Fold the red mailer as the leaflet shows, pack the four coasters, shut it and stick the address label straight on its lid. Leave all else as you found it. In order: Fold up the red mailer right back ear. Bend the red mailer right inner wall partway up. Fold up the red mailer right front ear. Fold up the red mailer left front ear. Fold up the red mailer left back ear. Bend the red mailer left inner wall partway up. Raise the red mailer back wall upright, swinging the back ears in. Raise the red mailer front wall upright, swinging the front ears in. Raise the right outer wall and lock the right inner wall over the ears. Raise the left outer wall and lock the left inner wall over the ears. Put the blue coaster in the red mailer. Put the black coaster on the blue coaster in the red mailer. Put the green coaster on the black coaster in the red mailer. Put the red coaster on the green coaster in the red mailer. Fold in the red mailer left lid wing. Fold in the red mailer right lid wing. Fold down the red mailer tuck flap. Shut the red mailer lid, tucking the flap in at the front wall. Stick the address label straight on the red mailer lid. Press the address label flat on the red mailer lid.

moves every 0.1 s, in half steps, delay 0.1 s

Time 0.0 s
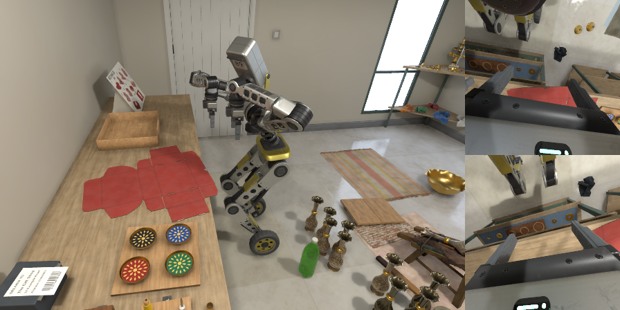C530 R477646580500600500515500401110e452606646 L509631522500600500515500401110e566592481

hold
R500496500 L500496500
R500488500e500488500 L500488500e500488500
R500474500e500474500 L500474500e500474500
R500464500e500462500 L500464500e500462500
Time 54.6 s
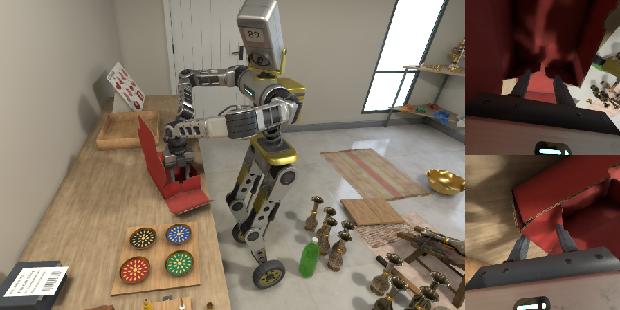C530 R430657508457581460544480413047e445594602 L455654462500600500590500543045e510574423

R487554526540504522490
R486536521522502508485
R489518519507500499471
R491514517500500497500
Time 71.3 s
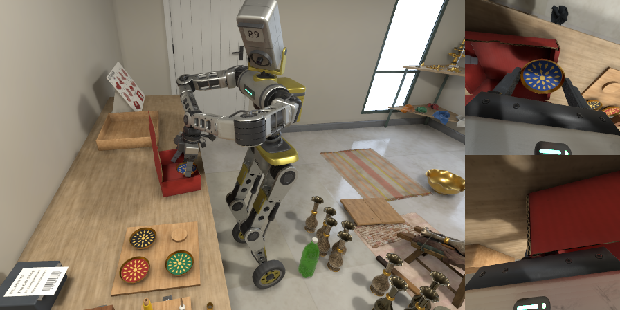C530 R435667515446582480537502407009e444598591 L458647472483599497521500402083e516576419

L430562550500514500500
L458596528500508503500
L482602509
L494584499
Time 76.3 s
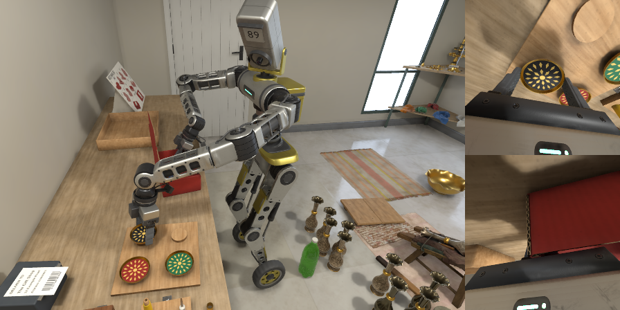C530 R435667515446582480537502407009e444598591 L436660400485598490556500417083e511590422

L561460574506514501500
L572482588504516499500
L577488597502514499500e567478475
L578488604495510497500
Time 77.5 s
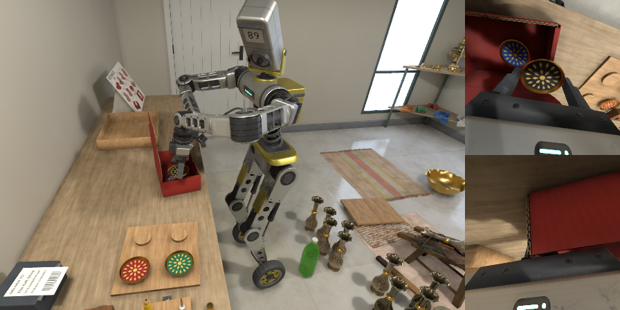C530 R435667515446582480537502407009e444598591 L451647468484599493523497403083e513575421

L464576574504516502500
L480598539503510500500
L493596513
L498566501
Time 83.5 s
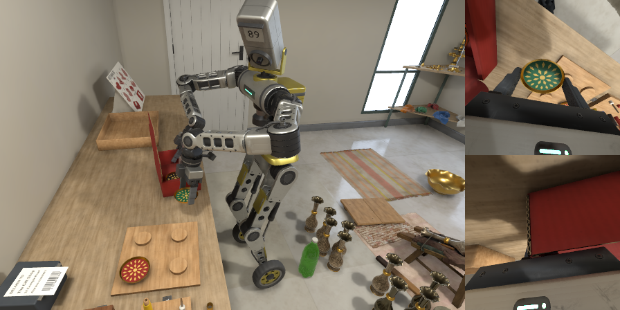C530 R435667515446582480537502407009e444598591 L466649435485598489545497411082e537578410

L466494624504524499500e412484534
L444494619504524499500
L427496611502524499500
L423504602500524500500
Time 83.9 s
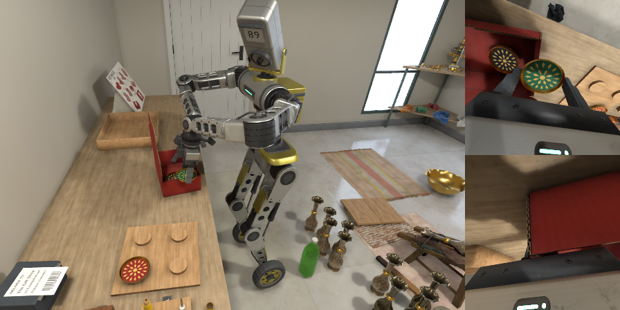C530 R435667515446582480537502407009e444599591 L460647462484599495528500404082e519575417

L433540583501520502500
L450576560501514502500
L474592531501508502500
L492584509
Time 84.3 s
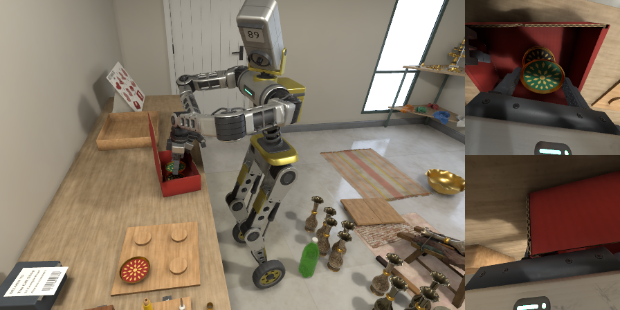C530 R435667515446582480537502407009e444599591 L446655481483599497514500401082e501580431

L499552496
L499518496
hold
hold
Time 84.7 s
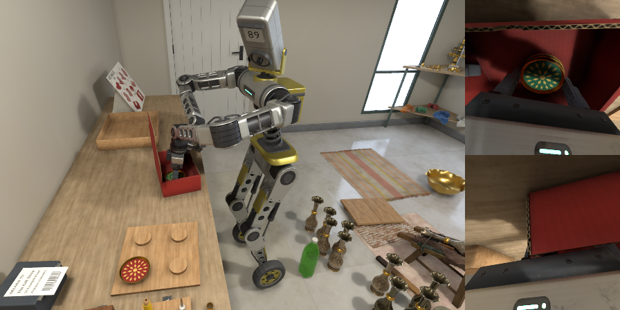C530 R435667515447582480537502407009e444599591 L445666482483598498512500401082e499587433

L502504499500500500514
hold
hold
L499500498
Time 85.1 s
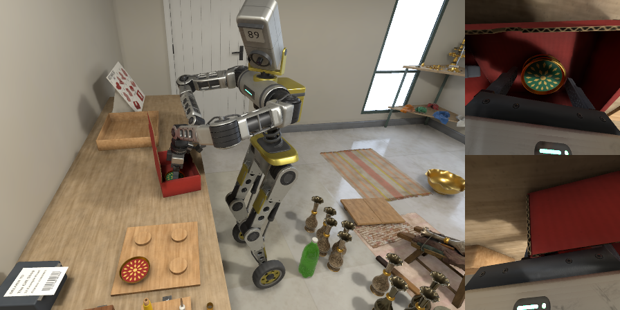C530 R435667515447582480537502407009e444599591 L445667482483598497512500401096e498587433

L499472498
L499422496e511454488
L514402473500496503500e532442470
L536424436498488504503e560454447
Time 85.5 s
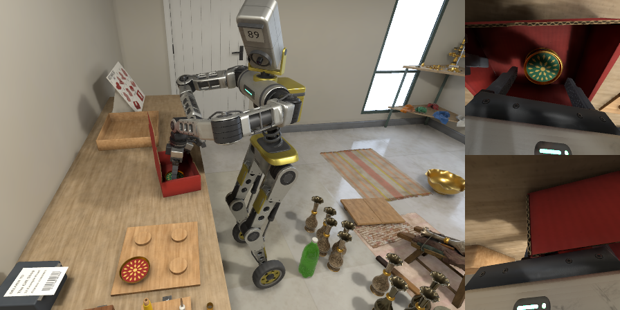C530 R435667515447582480537502407009e444598591 L445656481482598498512500401096e500582432

L551458406497484505500e582474435
L556486394496482508500e596490434
L555498390496480508500
L549504385496480508500
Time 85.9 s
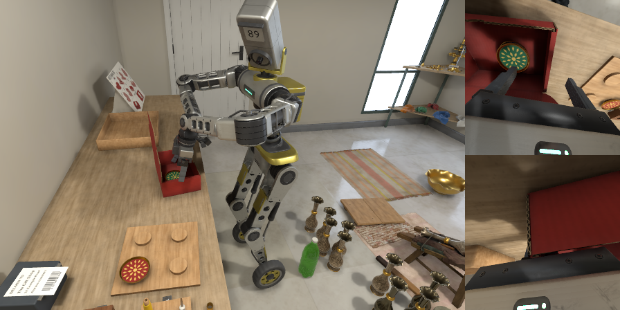C530 R435667515447582480537502407009e444598591 L456648461477597493525499403099e516576419

L534504381495480507500
L520504377495480507500
L506504373495482509500
L499506373495482509500
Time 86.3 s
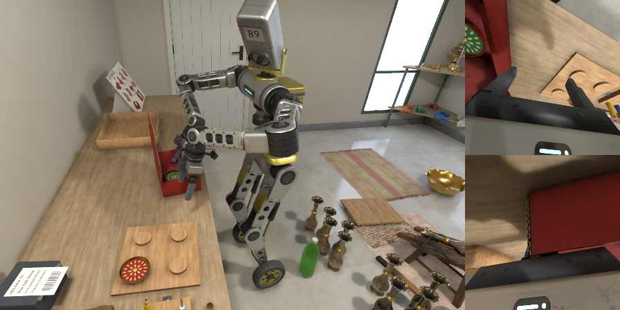C530 R435667515446582480537502407009e444598591 L463648435473595486539498408099e537578410

L489504373495480507500
L479502374495480507500e512502498
L467502378496482508500e491496502
L451502383495482509500
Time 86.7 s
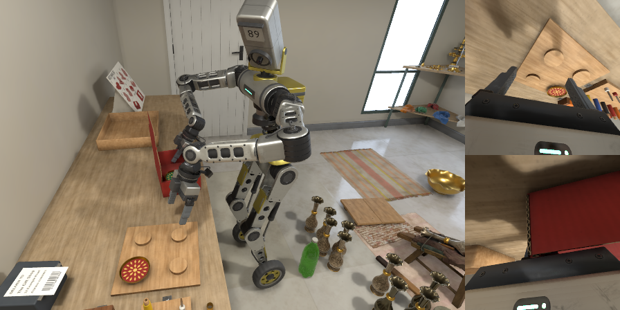C530 R435667515446582480537502407009e444598591 L460649407470593479552498415099e546580408

L437502389495482509500
L430502395496482508500
L431502404496482508500
L437502414495486507500
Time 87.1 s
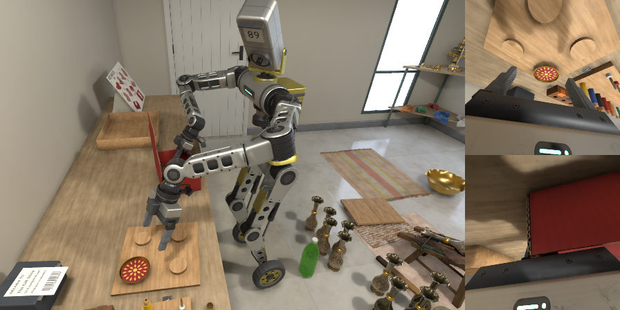C530 R435667515447582480537502407009e444599591 L446650383467590472563499423099e535581410

L442502424495488507500
L460502453497492505500
L482502484
hold
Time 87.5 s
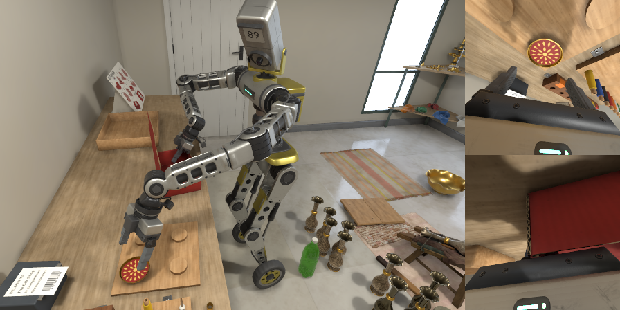C530 R435667515447582480537502407009e444599591 L437650369466588468569500428099e520586416

hold
hold
hold
L498540501
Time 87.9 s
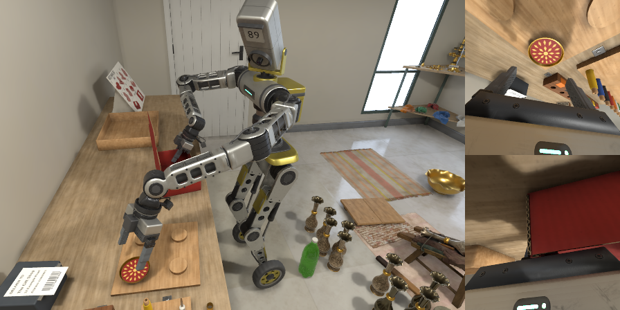C530 R435667515447582480537502407009e444599591 L437650369466588468569500428099e520586416

L498576501
L499580498
L497560500
L500532500
